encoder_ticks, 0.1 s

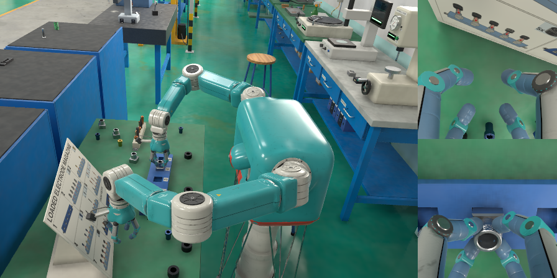R joints 80 63 -88 112 -92 71 24, 423 -246 55, 0 1 -100, -76 -65 0, 18, tips 0 -15 121, 16 0 121, 0 17 122, -16 0 121. L joints 87 51 -85 87 -83 78 34, 519 213 105, 1 -1 -100, 95 -31 1, 42, tips 0 28 123, 28 0 123, 0 -28 123, -27 0 123. Torso joints 459. Base. Camera 368 1025 936, -10 -85 -51, -99 8 7
2960,2764,1048,3317,1007,2860,2325,18,0,-15,121,16,0,121,0,17,122,-16,0,121,3037,2626,1083,3036,1100,2937,2440,42,0,28,123,28,0,123,0,-28,123,-27,0,123,459,0,0,2048

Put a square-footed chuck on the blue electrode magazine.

2955,2760,1046,3315,1001,2857,2327,4,0,12,101,-21,0,89,0,-21,88,22,0,89,3037,2626,1083,3036,1100,2937,2440,43,0,28,123,28,0,124,0,-28,124,-28,0,124,459,0,0,2048
